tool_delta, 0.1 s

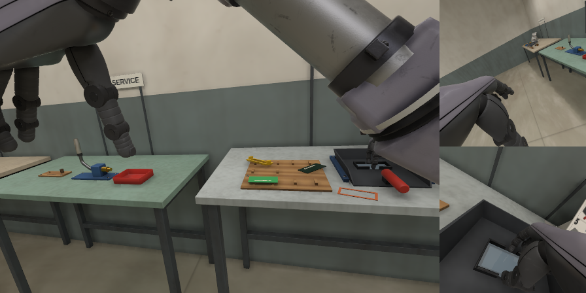R 579 360 847, -8 100 3, 41 1 91, 23, tips 15 20 124, 23 74 125, 5 44 72, -11 41 65, -27 37 59. L -158 39 221, -15 97 19, 98 17 -9, 96, tips 15 12 123, 26 -105 124, 5 -106 125, -16 -106 122, -40 -102 103. Base. Camera 371, -3 26 96, 100 10 0

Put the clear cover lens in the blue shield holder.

R500499501500500500504t500496501i501501500m500500502r500499502l500500500 L500500500 B500500500
